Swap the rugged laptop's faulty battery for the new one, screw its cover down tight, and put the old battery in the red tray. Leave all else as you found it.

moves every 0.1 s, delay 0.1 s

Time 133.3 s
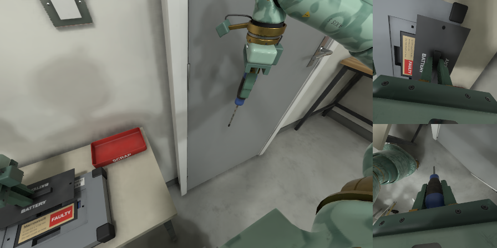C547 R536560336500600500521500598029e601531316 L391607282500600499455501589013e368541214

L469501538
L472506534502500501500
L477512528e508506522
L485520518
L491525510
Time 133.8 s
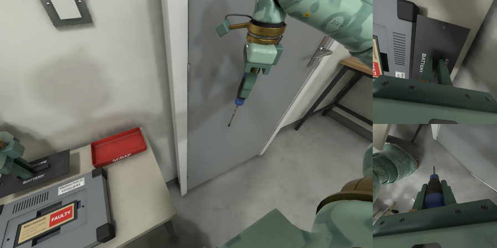C547 R536560336500600500521500598029e601531316 L376611300500600500454500589013e372544228

L496526504
L500524500
L500518499
L500511499
L501506499
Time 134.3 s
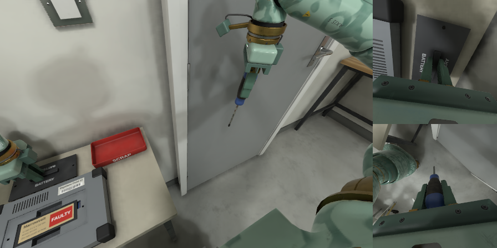C547 R536560336500600500521500598029e601531316 L375624301500600500454500589013e375550232

L501503500
L500501500
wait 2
L500500499
L500501499
hold
L500502500
hold
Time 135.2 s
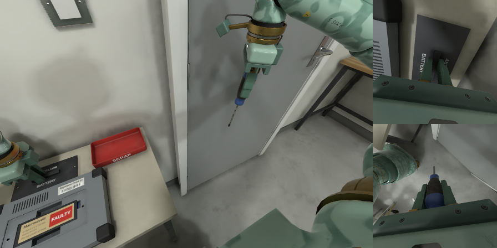C547 R536560336500600500521500598029e601531316 L375625301500600500454500589013e375552232

hold
L500501499501500500540
L500500499501500500540
L500499499501500500527
L501497500
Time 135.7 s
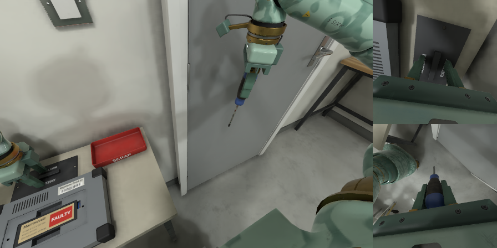C547 R536560336500600500521500598029e602531316 L375626301500600500455500589053e375552232

L501492500
L501485499
L503476496
L508469491
L518471480499500500500
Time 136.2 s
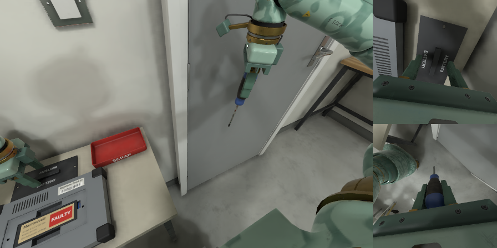C547 R536560336500600500521500598029e602531316 L376619301500600501455499589058e374549230

L529479469
L538488459
L543494453e492491471
L543497453
L541498457
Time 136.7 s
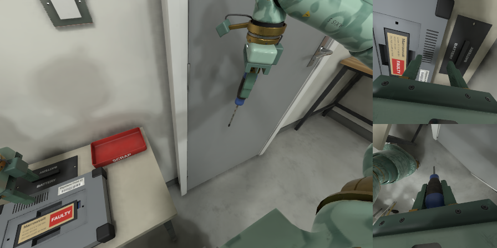C547 R536560336500600500521500598029e601531316 L392609284499600501455499589058e369542216

L531499466
L520499478
L510500489
hold
hold
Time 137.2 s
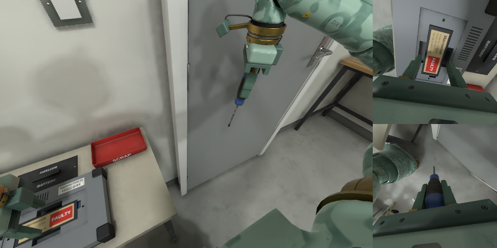C547 R536560336500600500521500598029e601531316 L406608269499600501455499589058e368541209

hold
L501504500
L501509500
L500515500
L500519500
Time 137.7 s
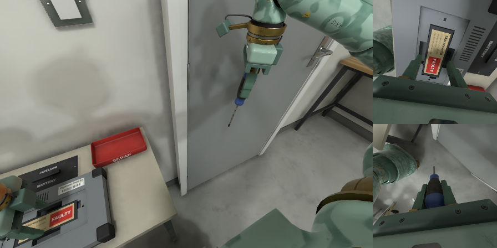C547 R536560336500600500521500598029e601531316 L407610269500600500455500589058e368542210

L500517500
L500514500
L500509500
L500505500
hold
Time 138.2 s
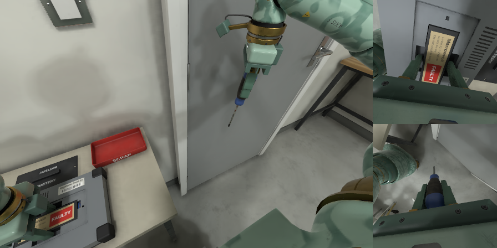C547 R536560336500600500521500598029e601531316 L407619269500600500455500589058e368546211

hold
hold
L500500499500500500460
L500500499500500500460
L500500500500500500460
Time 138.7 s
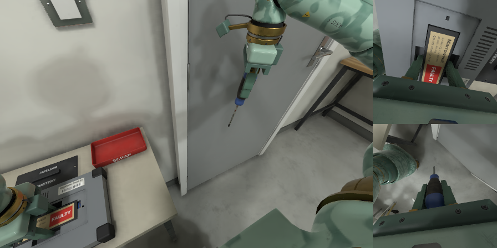C547 R536560336500600500521500598029e601531316 L406619269500600500455500589052e368547211

L500500500500500500490
L500498500500500500490
L500496499500500500490
L501490500
L502482502
L507477510
L515475521
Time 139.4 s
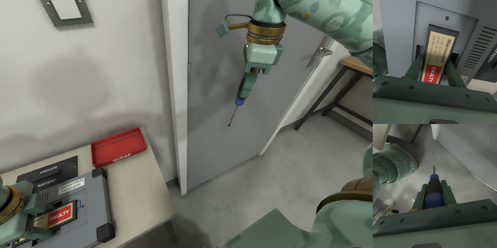C547 R536560336500600500521500598029e602531316 L407616269500600500455500589052e368545211

L524479534
L530486543
L534491549
L536494551
L536495551
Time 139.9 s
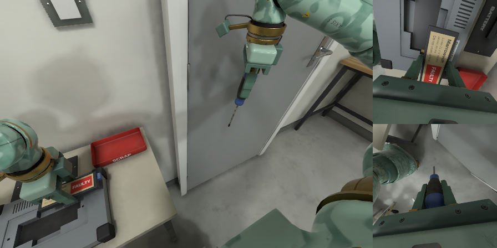C547 R536560336500600500521500598029e601531316 L420607289500600499455500589052e375541234

L534495549
L528496540
L520497528
L511498515
L504498505
